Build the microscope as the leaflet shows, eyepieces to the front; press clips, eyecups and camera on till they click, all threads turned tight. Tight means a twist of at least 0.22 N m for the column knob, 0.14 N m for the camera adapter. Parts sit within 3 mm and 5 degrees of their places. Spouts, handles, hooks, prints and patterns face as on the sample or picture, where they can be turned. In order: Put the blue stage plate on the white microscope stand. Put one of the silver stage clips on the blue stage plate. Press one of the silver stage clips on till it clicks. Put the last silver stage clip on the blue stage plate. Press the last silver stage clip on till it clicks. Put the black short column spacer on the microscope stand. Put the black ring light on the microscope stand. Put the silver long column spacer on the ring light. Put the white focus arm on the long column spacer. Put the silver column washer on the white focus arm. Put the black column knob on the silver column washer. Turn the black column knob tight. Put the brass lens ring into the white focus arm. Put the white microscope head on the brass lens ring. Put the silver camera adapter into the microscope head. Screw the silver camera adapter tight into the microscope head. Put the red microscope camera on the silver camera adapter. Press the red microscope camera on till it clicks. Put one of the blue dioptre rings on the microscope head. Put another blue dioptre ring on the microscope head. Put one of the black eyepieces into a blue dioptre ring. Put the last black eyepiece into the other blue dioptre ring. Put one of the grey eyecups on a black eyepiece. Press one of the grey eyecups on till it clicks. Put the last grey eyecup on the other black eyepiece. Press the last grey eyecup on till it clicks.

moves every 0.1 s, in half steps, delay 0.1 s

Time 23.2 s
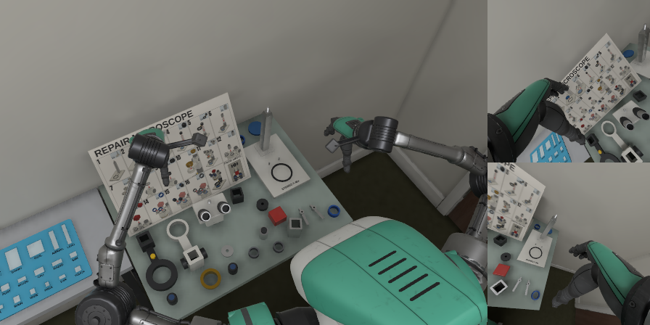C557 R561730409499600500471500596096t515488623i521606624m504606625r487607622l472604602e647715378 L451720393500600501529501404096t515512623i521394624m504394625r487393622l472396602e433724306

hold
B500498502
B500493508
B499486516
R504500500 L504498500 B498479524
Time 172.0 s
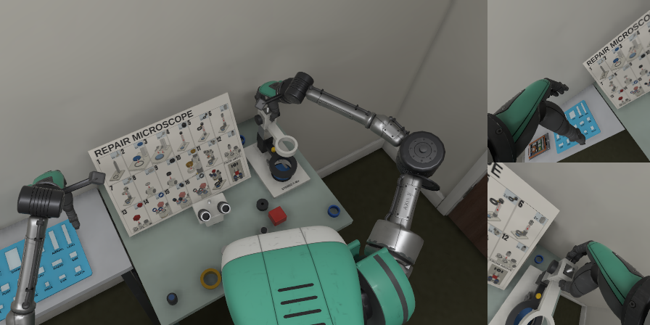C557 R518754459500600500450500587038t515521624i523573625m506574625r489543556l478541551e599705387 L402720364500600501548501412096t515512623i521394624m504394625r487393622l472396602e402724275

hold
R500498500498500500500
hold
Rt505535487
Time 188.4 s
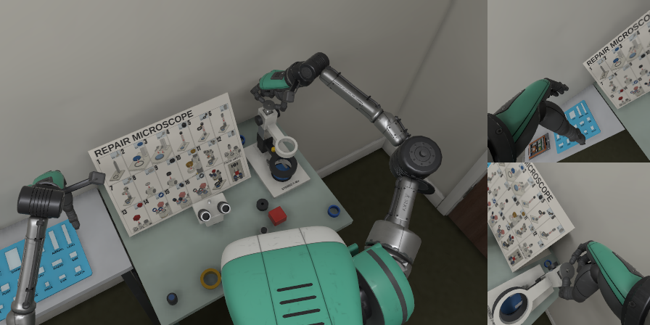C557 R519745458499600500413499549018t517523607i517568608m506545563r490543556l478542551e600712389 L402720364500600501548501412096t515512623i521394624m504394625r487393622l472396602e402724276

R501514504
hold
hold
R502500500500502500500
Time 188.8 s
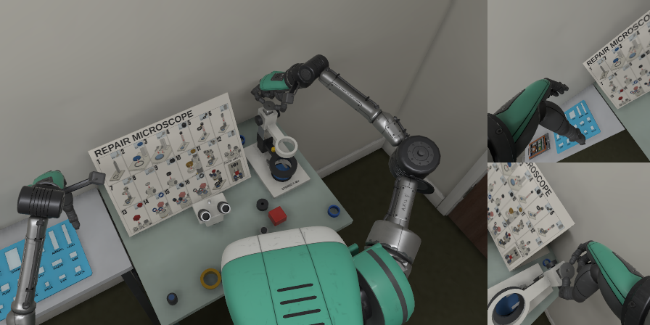C557 R519748459499600500413499550018t517523607i517568608m506545563r490543556l478542551e599712389 L402720364500600501548501412096t515512623i521394624m504394625r487393622l472396602e402724276

hold
hold
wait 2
R498498500498500498500
R498500502497498495500
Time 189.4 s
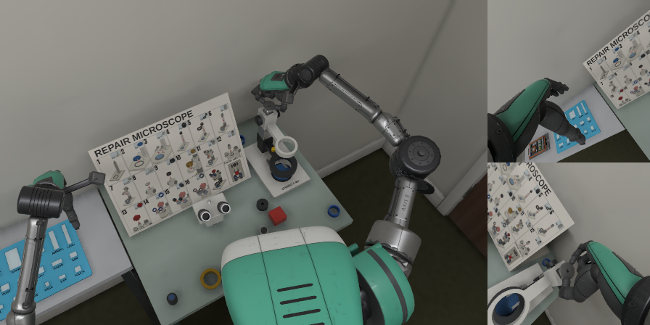C557 R519748459499600500414499550018t517523607i517568608m506545563r490543556l478542551e599712389 L402720364500600501548501412096t515512623i521394624m504394625r487393622l472396602e402724276

R497502504495498493500t500508496
R497504504493500493500
R495504503493500493500
R498506502495500493500
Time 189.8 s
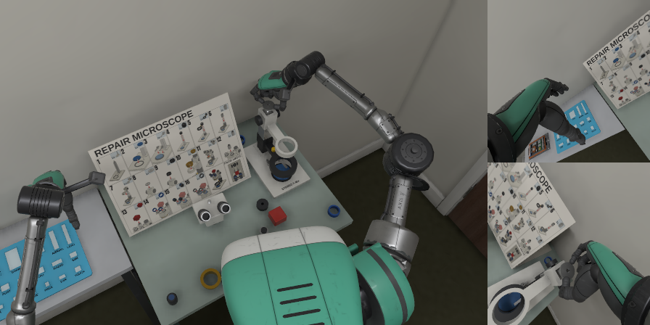C557 R519749460504600496413506550018t517523607i517568608m506545563r490543556l478542551e596711391 L402720364500600501548501412096t515512623i521394624m504394625r487393622l472396602e402724276

R500508502497500495500
R500510500
R500510500
R502510500
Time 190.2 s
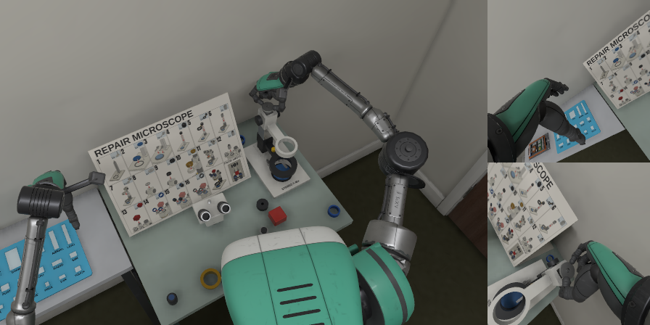C557 R519750460507600493413509549018t517523607i517568608m506545563r490543556l478542551e593711392 L402720364500600501548501412096t515512623i521394624m504394625r487393622l472396602e402724276

R502512500
R500512500
R500510500
R500506500
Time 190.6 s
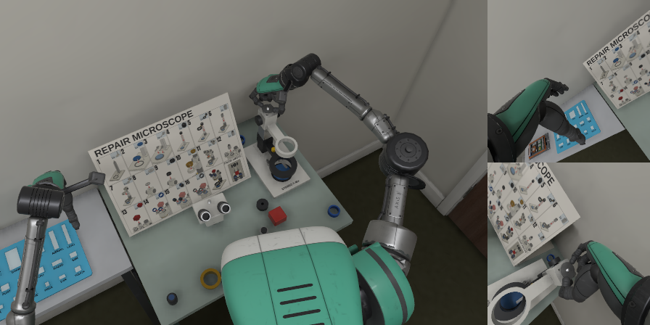C557 R519753460507600494414509549018t517523607i517568608m506545563r490543556l478542551e593712392 L402720364500600501548501412096t515512623i521394624m504394625r487393622l472396602e402724276

hold
R500500500
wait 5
R500500502
hold
hold
Rt499507497
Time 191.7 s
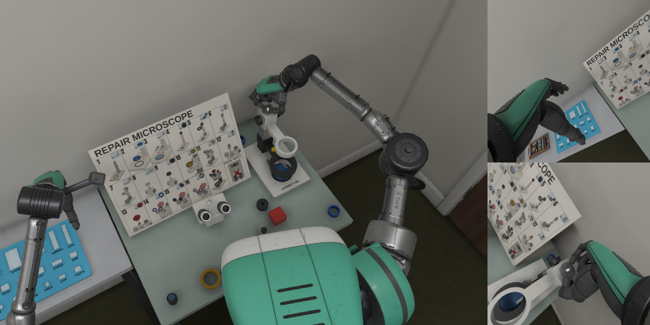C557 R519754460507600494414509549018t517523607i517568608m506545563r490543556l478542551e593713392 L402720364500600501548501412096t515512623i521394624m504394625r487393622l472396602e402724276

Rt499503499i500496499
Rt500499500i500501500
hold
Rt500498500i500502500
Rt500497500i500503500
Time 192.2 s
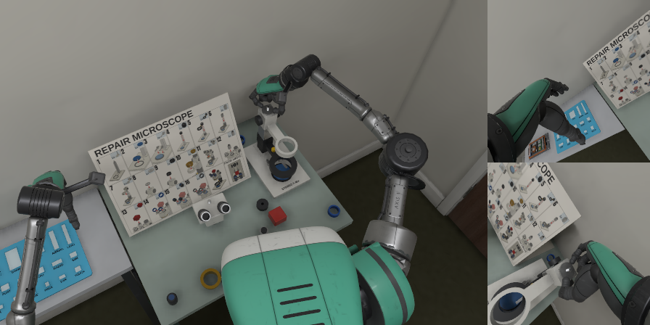C557 R519754460507600494414509549019t517522607i517568608m506545563r490543556l478542551e593713392 L402720364500600501548501412096t515512623i521394624m504394625r487393622l472396602e402724276

R500500498t499496500i499505500
Rt499496500i499508500m500499505r500499502l501498502
Ri499508500m500500506r500498506l500499502
Rt500499499i499507500m500500506r500499504l501498506
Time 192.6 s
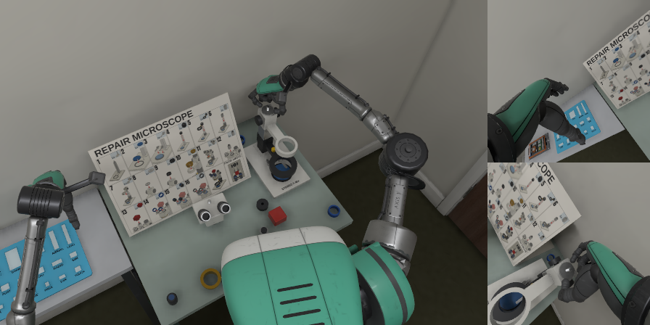C557 R519754460507600494414509549025t517519607i517572607m506545563r490543556l478542551e593713392 L402720364500600501548501412096t515512623i521394624m504394625r487393622l472396602e402724276

Ri500502500m500500506r500499503l500499503
Ri500498500m500499505r500500502l501498503
Rl501499503
Rr500500502
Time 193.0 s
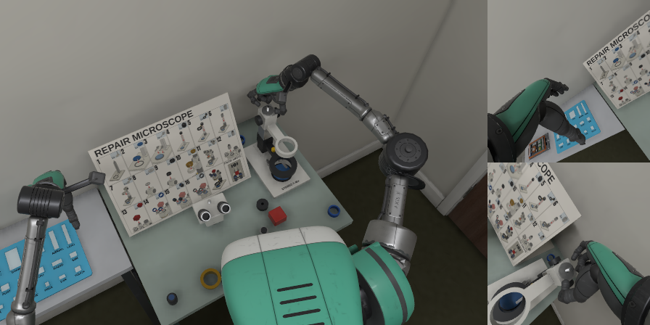C557 R519754460507600494414509549029t516518606i516579607m506544572r490541561l478539556e593713392 L402720364500600501548501412096t515512623i521394624m504394625r487393622l472396602e402724276

Rm500500501r500500502
Rr500500502l500500501
R500496500r500500502
R498490502l500501501
R498482502
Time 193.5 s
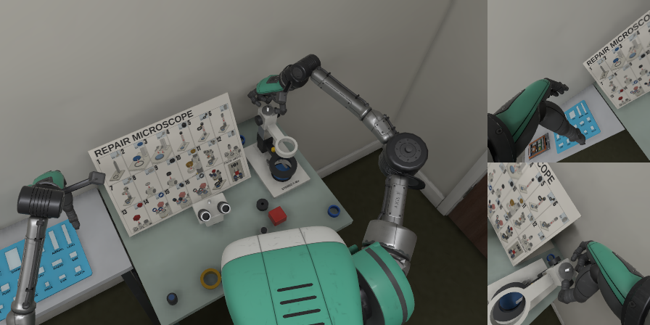C557 R519754460507600494414509549028t516518606i516577608m506544574r490541565l479538559e593713392 L402720364500600501548501412096t515512623i521394624m504394625r487393622l472396602e402724276

R498478502
R500478500r500499501
R500484500
R500492500
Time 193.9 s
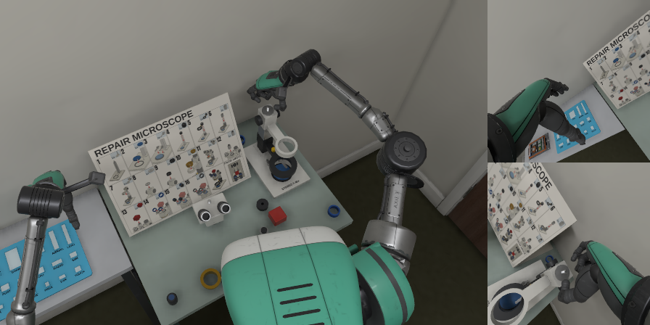C557 R518749461507600494413509549028t516518606i516577608m506544574r490540566l479539560e592712392 L402720364500600501548501412096t515512623i521394624m504394625r487393622l472396602e402724276

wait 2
Ri500500501
Rt501497506i500504508m500500507
Rt502489514i502514516m499508528
Rt502479516i505524515m499535546
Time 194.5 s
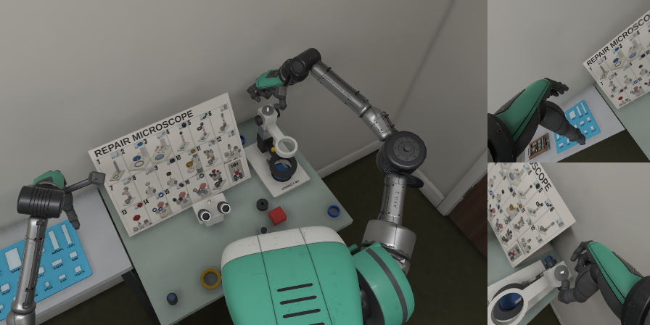C557 R518749461507600494414509549029t517517608i516578610m506544576r490540566l479539560e592711392 L402720364500600501548501412096t515512623i521394624m504394625r487393622l472396602e402724276

Rt499475511i506522508m500550542
Rt498481503i503513501m501549522
Rt497491499i504505499m501531504
Rt498497499m501517500
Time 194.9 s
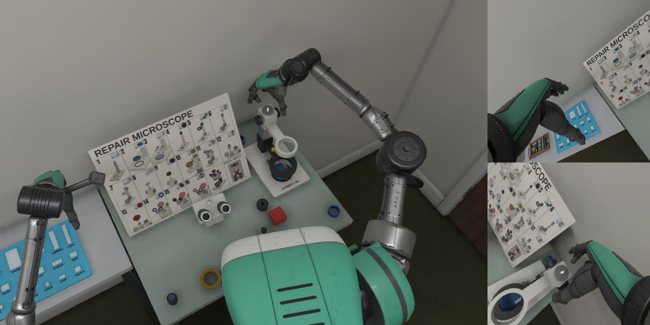C557 R518749461507600494414509549091t517491624i521605625m506589626r490540566l479539560e592711392 L402720364500600501548501412096t515512623i521394624m504394625r487393622l472396602e402724276

hold
Rm500504500
R500498500i500502499
hold
hold
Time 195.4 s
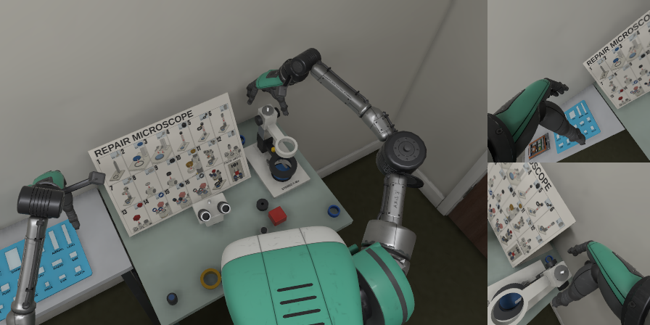C557 R518749461507600494414509549096t515488623i524603625m506606625r490540566l479539560e592711392 L402720364500600501548501412096t515512623i521394624m504394625r487393622l472396602e402724276

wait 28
R501498496500498500500t500507502i500498500m500495500
R500494490t500510502i500498500m500492500
R502486476500496500500t500509501i500499499m500490500
R503478460502492500500i501500498m500495500e526486488
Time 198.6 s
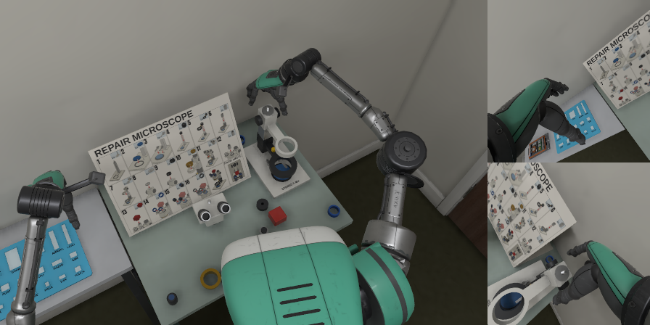C557 R518749460507600494413509549095t515491624i523598627m506604625r490540566l479539560e592711392 L402720364500600501548501412096t515512623i521394624m504394625r487393622l472396602e402724276

R502468441502488502500t500504500i501497498m500495500
R502464423501486504500t500505500m500495500
R503472409499482504500t500505500i500499499m500495500
R502486401500478502500t500505500i500495500m500495500
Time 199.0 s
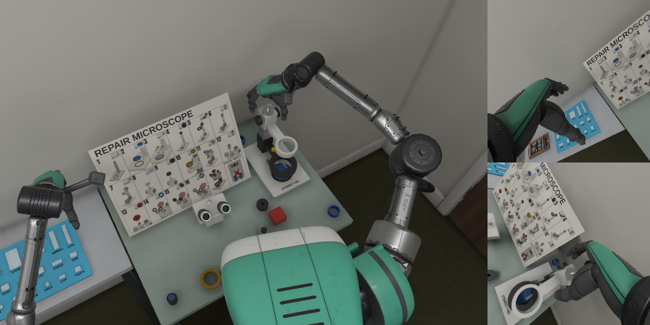C557 R519743448506600496409507542078t515501624i524593625m506594625r490540566l479539560e600709388 L402720364500600501548501412096t515512623i521394624m504394625r487393622l472396602e402724276

R500518403502474502500t500505500m500495500
R498548413501474504500t500505500i500495500m500495500e546524479
R498576429499478504500t500504500i500495500m500495500e537530484
R497590443499480504500t500504500i500495500m500495500e531532487
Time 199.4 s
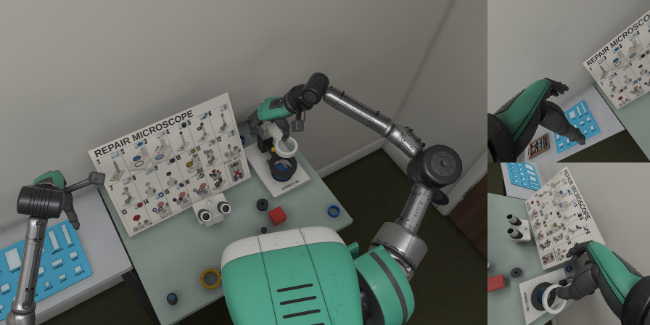C557 R519746429504600498403505526067t515507624i524588625m506588625r490540566l479539560e611713383 L402720364500600501548501412096t515512623i521394624m504394625r487393622l472396602e402724276

R496600451499480504500t500504500i500495500m500495500e524534490
R496596453499480504500t500504500i500495500m500495500e518528489
R498596453500482502500t500504500i500495500m500495500
R497594455502482502500t500504500i500495500m500495500
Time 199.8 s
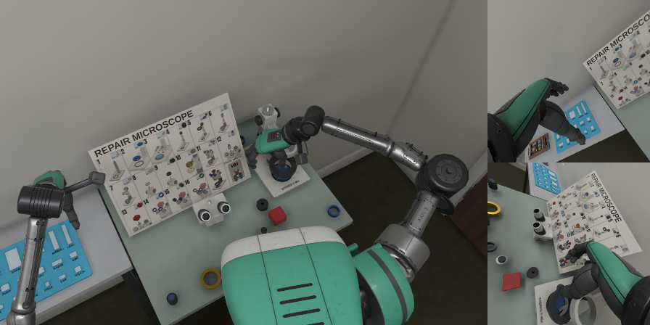C557 R518766417502600499401502511056t515511624i524582625m506582625r490540566l479539560e616720381 L402721364500600501548501412096t515512623i521394624m504394625r487393622l472396602e402724276

R497590457502484502500t500504500
R498580463501486504500t500502500m500499500
R500564476500490502500t500508499i500496499m500496499r500501498l500500498
R500550488500494500500t500501500i500499500m500499500r500501500l500499500
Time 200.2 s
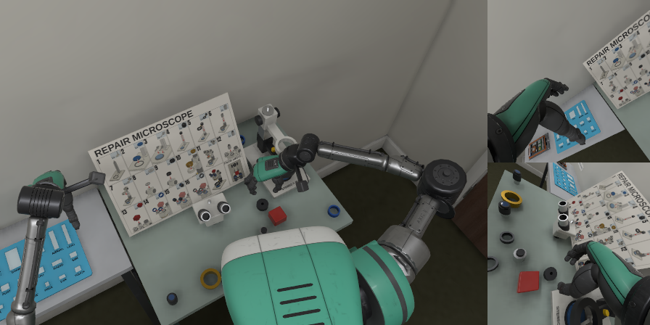C557 R517785409500600500400500499047t515515624i524577625m506578625r490540566l479539560e618725380 L402720364500600501548501412096t515512623i521394624m504394625r487393622l472396602e402724276

R499532496
R500516498r500500501l500500501
R500504500i500501500m500501500
hold
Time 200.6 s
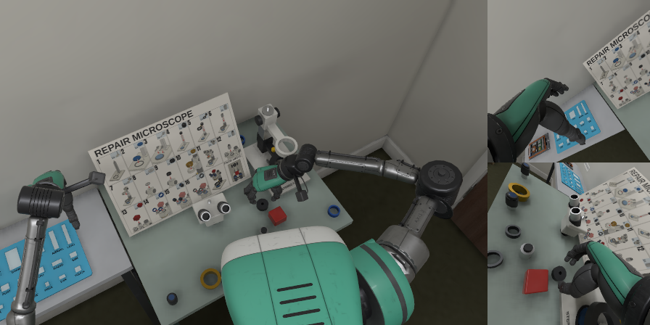C557 R517793407500600500400500496044t515517624i524577625m506576625r490541566l478539560e617727381 L402720364500600501548501412096t515512623i521394624m504394625r487393622l472396602e402724276

hold
Rl501500500
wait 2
R500504500
R500510500
R500520500
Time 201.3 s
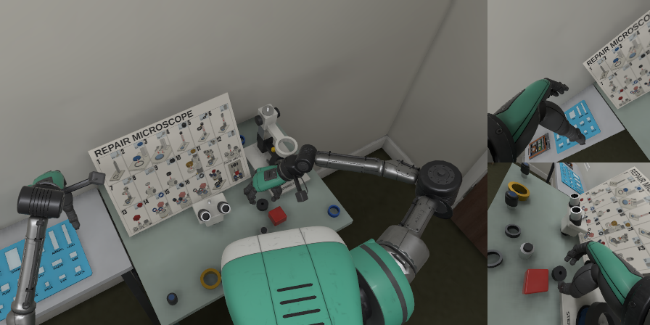C557 R517793407500600500400500497045t515517624i524577625m506577625r490541566l479539560e617727381 L402720364500600501548501412096t515512623i521394624m504394625r487393622l472396602e402724276

R500526500
R500530500e493502505
R500528498e493500505
R500520498e495500503
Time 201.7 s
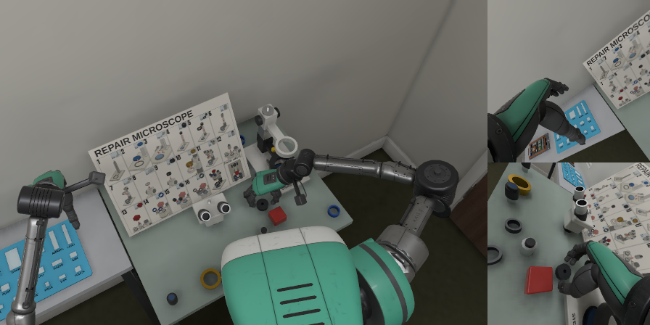C557 R517799407500600500400500496045t515517624i524577625m506577625r490541566l479539560e616728382 L402720364500600501548501412096t515512623i521394624m504394625r487393622l472396602e402724276

R500512500
hold
R500502500
Rt500503500i500497500m500498500
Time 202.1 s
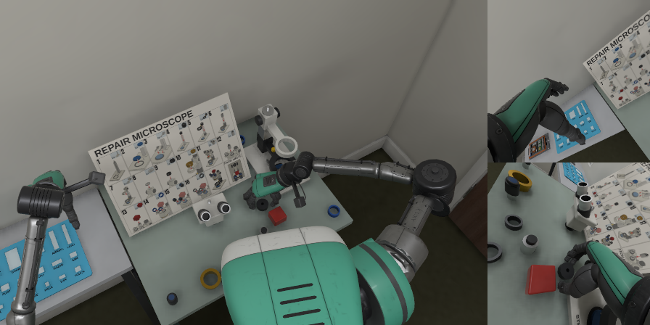C557 R517802407500600500400500497045t515517624i524577625m506577625r490541566l479539560e616728383 L402720364500600501548501412096t515512623i521394624m504394625r487393622l472396602e402724276

Rt500505500i500495500m500495500
Rt500505500
Rt500505500i500495500m500496500
Rt500504500i500495500m500496500
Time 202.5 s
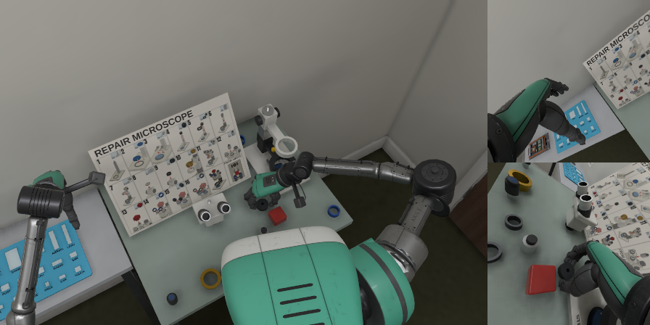C557 R517802407500600500400500497036t515521624i524572625m506573625r490541566l479539560e615728383 L402720364500600501548501412096t515512623i521394624m504394625r487393622l472396602e402724276

Rt500504500i500495500m500496500
Rt500499500i500501500m500498500
Rt500505499i499499500r500500499
Rt501510498i499497499m500498499r500500497l500500498
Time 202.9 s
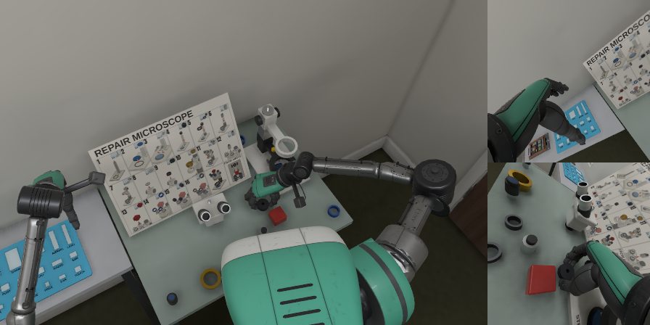C557 R516802407500600500400500497033t515522625i524570626m506570625r490541566l479539560e615728383 L402720364500600501548501412096t515512623i521394624m504394625r487393622l472396602e402724276

Rt501513497i499494498m500496498
Rm500495498r500500497l501500497
Ri500493499m500494499r500500497
Rm500494499l501501497
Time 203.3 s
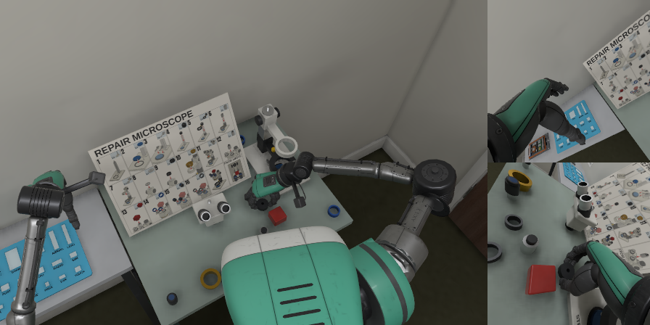C557 R517802407500600500400500497031t515524624i524570625m506571625r490540563l479539557e615728383 L402720364500600501548501412096t515512623i521394624m504394625r487393622l472396602e402724276

Rr500500497
Ri499494499l500500498
Rt501512498r500501497l500500498
R500494500
R500490500r500501497l500501498
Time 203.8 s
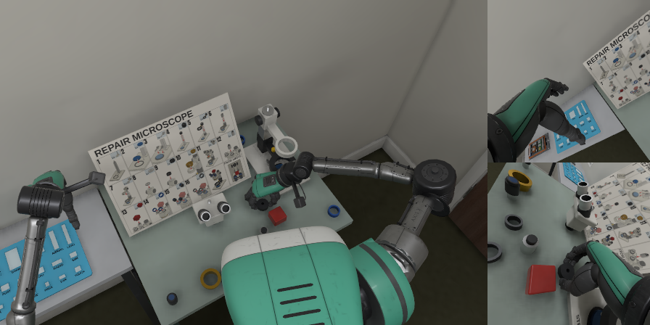C557 R517802407500600500400500497031t515524624i524570625m506570625r490540560l479540554e615728383 L402720364500600501548501412096t515512623i521394624m504394625r487393622l472396602e402724276

R500480500
R502468500
R503452507r500501499l500501499
R504436513
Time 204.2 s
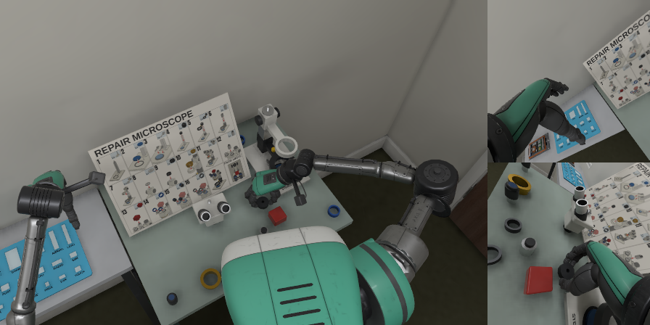C557 R517798407500600501400500497031t515524624i524570626m506570625r490541557l479541552e616727382 L402720364500600501548501412096t515512623i521394624m504394625r487393622l472396602e402724276

R503422521
R504412527
R505404531e496474501
R506402535
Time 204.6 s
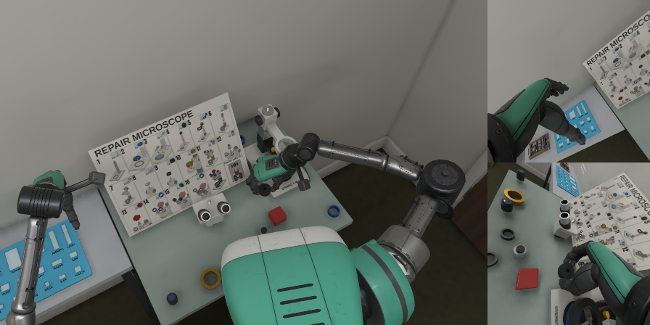C557 R517782411500600501400500497031t515524624i524570626m506570625r490542556l478542551e618725381 L402720364500600501548501412096t515512623i521394624m504394625r487393622l472396602e402724276

R505406543
R505412554500498500500
R503420565
R502428573
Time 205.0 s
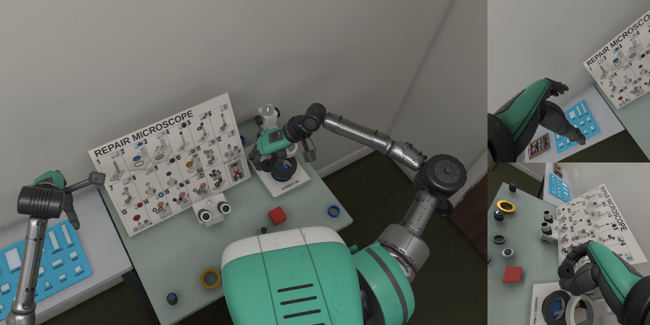C557 R519762421500600501400500496031t515524624i524570626m506570625r490542556l478542551e615720382 L402720364500600501548501412096t515512623i521394624m504394625r487393622l472396602e402724276

R501436581e449472524
R500442587e439468528
R500448589e435472526
R500452589
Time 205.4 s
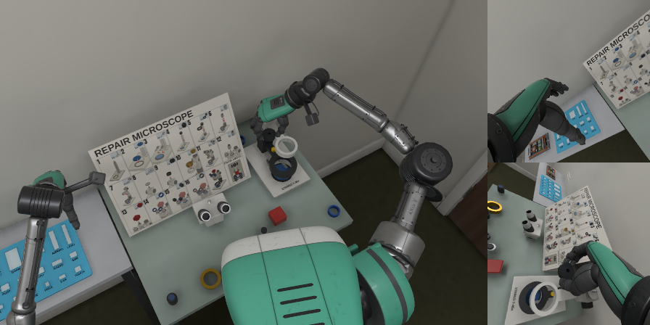C557 R519748438500600500400500495031t515524624i524570626m506570625r490542556l478542551e604714388 L402721364500600501548501412096t515512623i521394624m504394625r487393622l472396602e402724276

R500458585
R502468575500500498500
R501492553
R501516531
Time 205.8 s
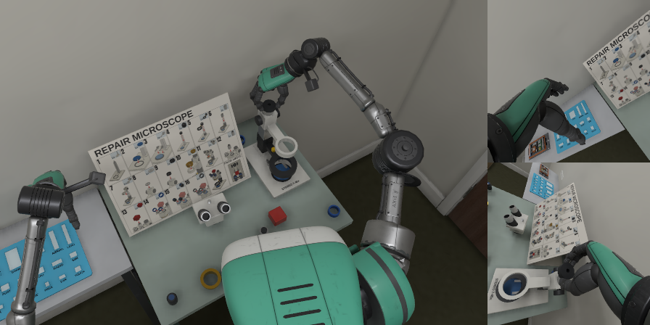C557 R519739455500600499400500495031t515524624i524570626m506570625r490542556l478542551e587710393 L402720364500600501548501412096t515512623i521394624m504394625r487393622l472396602e402724276

R502522514
R503514505
R502506500
hold
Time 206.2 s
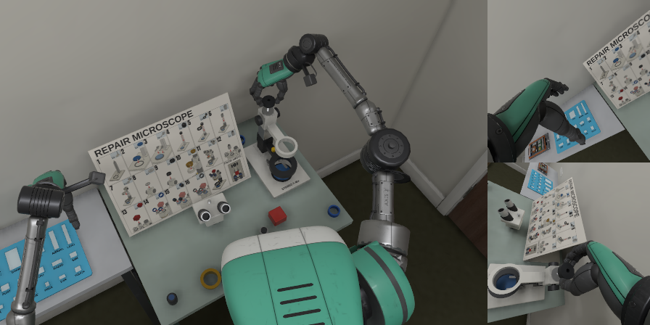C557 R519742459500600500400500495031t515524624i524570626m506570625r490542556l478542551e583712394 L402720364500600501548501412096t515512623i521394624m504394625r487393622l472396602e402724276

hold
hold
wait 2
R500502500
R500504500502500502500
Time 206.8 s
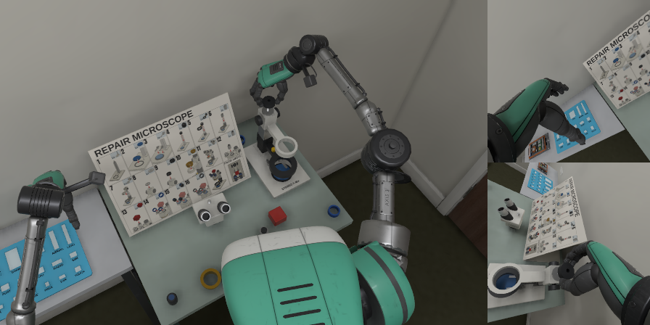C557 R519742459500600500400500495031t515524624i524570626m506570625r490542556l478542551e583712394 L402720364500600501548501412096t515512623i521394624m504394625r487393622l472396602e402724276

R500508498
R500510498
R500510500
R500510500
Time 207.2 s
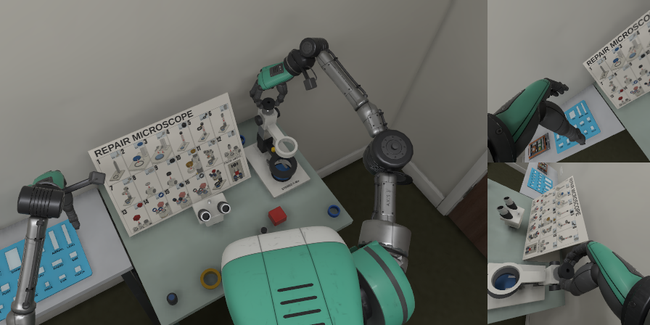C557 R519744459499600501400500495031t515524624i524570626m506570625r490542556l478542551e585713394 L402720364500600501548501412096t515512623i521394624m504394625r487393622l472396602e402724276

R500510498
R500510498
R500506500
R500504500
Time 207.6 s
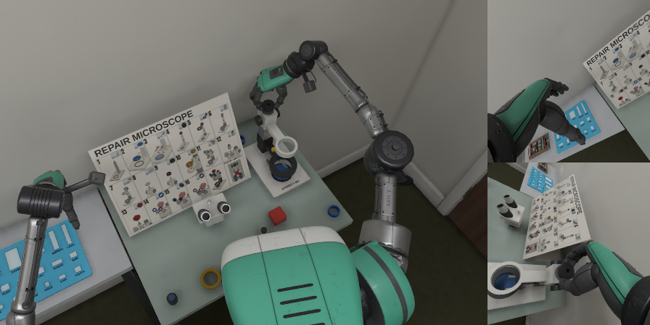C557 R519746459499600501400499495031t515524624i524570626m506570625r490542556l478542551e586714394 L402720364500600501548501412096t515512623i521394624m504394625r487393622l472396602e402724276

hold
hold
R500500500500530500500e536490490
R502500500500562500500
R502500498498584500500
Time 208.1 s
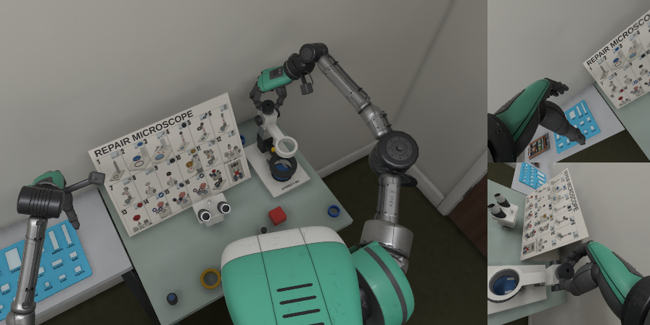C557 R519747459500600501401500510031t515524624i524569625m506570625r490542556l478542551e588713393 L402721364500600501548501412096t515512623i521394624m504394625r487393622l472396602e402724276

R502500498498594500500e553474474
R502500498500598500500
R502500498500600500500
R500500498500602500500t502511498m499493498r499501499e490456488
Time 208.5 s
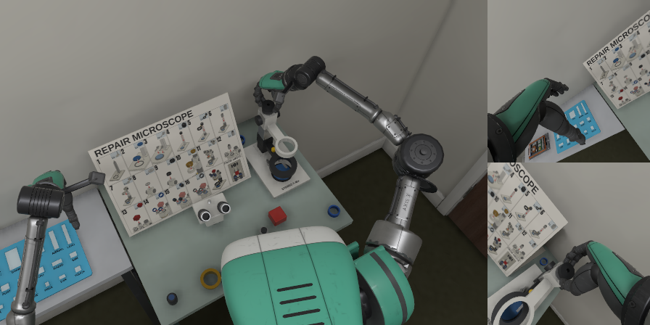C557 R519746459500600500429500570031t515524624i524570626m506571625r490542556l478542551e600708388 L402720364500600501548501412096t515512623i521394624m504394625r487393622l472396602e402724276

R500500500500604500500
R500500500500606498500
R500500500500608498500
R500500500500606498500
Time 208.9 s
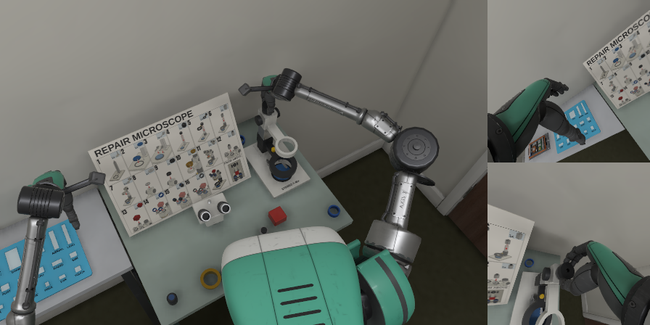C557 R519747459499600500497500600031t515524625i524570626m506570625r490543556l478542551e594700387 L402720364500600501548501412096t515512623i521394624m504394625r487393622l472396602e402724276

R500500500500606498500t502509498i499495499m500495498
R500500500500600498500t501504499i500498499m500498499
R500500500500588498500t499500500i500501500m500501500
Rt500499500i500502500m500502500
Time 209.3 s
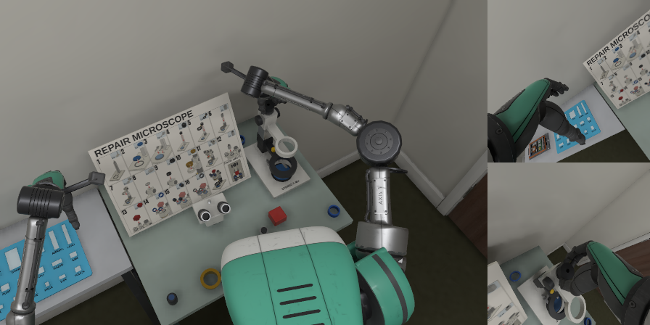C557 R519747459499600500566500575032t515523625i524570625m506570625r490543556l478542551e575697389 L402721364500600501548501412096t515512623i521394624m504394625r487393622l472396602e402724276

R500498500500502500500t500499500i500503500m500503500
R502498500500454500500t501498500i500503500m500503500
R504498499500416500500t500496500i500504500m500504500e588492492
R502500498500398500500m500502500
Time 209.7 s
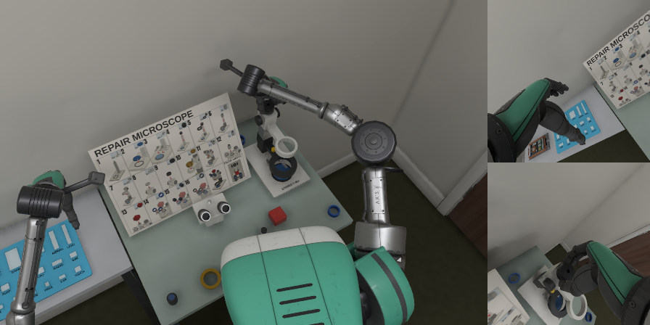C557 R519747459500600500559500581038t515521625i524573625m506573625r490543556l478542551e572698390 L402721364500600501548501412096t515512623i521394624m504394625r487393622l472396602e402724276

R500500498500394502500r500499501l500500501
R500498498500394502500r500498504l501498503e593530489
R502498500500394500500t500501500l501498505
R500498500502396502500t500501500m501500500r500499507l500499503
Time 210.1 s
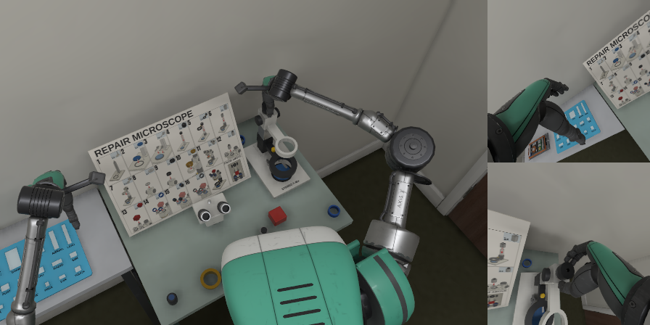C557 R519747459500600499487501599042t515518625i524575625m506575625r490541558l478540553e592701388 L402720364500600501548501412096t515512623i521394624m504394625r487393622l472396602e402724276

R500498500502398502500l500500502e537534498
R502498500500398502500i499499500r500500504l500500502
R500496500500398502500r500500502
R502500502500398502500r500500502
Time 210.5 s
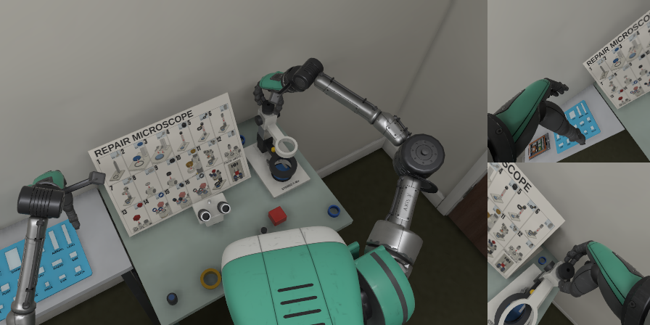C557 R519747459501600499423501563041t515519625i524575625m507575625r490541564l478540557e600708388 L402720364500600501548501412096t515512623i521394624m504394625r487393622l472396602e402724276

R500498502500396502500t500501500l501499503
R498500500499414504500t500506500i500495500m500495500
R498500500502446502500e449506516
R500498500502492500500t500505500i500495500m500495500
